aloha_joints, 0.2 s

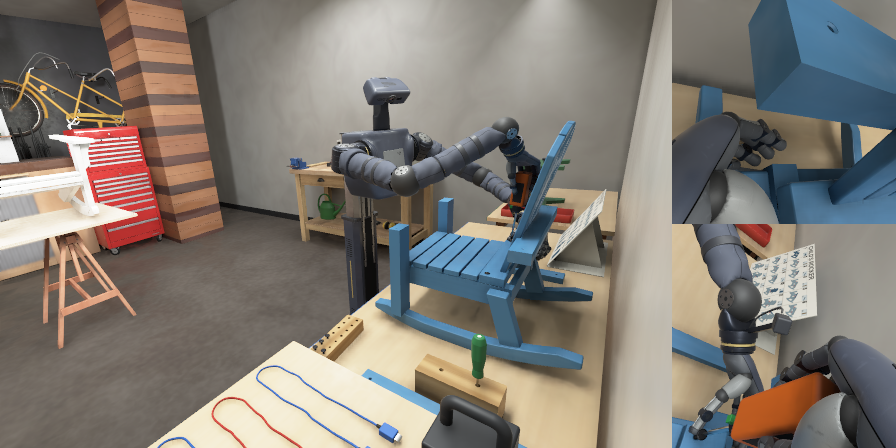R joints 79 10 -55 70 85 -81 -33, 590 57 411, 9 3 -100, 7 100 4, 37, tips 15 21 124, 21 71 125, 4 74 125, -14 65 121, -27 68 109. L joints 50 41 -67 87 76 -27 75, 621 75 215, 1 -92 -40, -92 -16 35, 87, tips 16 5 124, 21 -98 125, 4 -97 125, -13 -97 122, -28 -95 107. Torso joints 721. Base. Camera 1036 -1052 664, -75 59 -30, 63 77 -7
[0.880, 0.722, -1.169, 1.511, 1.332, -0.463, 1.309, 0.91, 0.016, 0.005, 0.124, 0.021, -0.098, 0.125, 0.004, -0.097, 0.125, -0.013, -0.097, 0.122, -0.028, -0.095, 0.107, 1.385, 0.174, -0.968, 1.230, 1.482, -1.406, -0.578, 0.38, 0.015, 0.021, 0.124, 0.021, 0.071, 0.125, 0.004, 0.074, 0.125, -0.014, 0.065, 0.121, -0.027, 0.068, 0.109, 0.721, 0.000, 0.000, 0.000]

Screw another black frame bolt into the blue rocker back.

[0.874, 0.715, -1.173, 1.505, 1.325, -0.461, 1.321, 0.75, 0.010, -0.006, 0.125, 0.021, -0.098, 0.125, 0.004, -0.098, 0.125, -0.013, -0.098, 0.122, -0.031, -0.086, 0.109, 1.377, 0.175, -0.968, 1.226, 1.480, -1.397, -0.585, 0.23, 0.018, 0.056, 0.113, 0.020, 0.054, 0.120, 0.004, 0.059, 0.120, -0.013, 0.062, 0.120, -0.027, 0.068, 0.109, 0.720, 0.000, 0.000, 0.000]
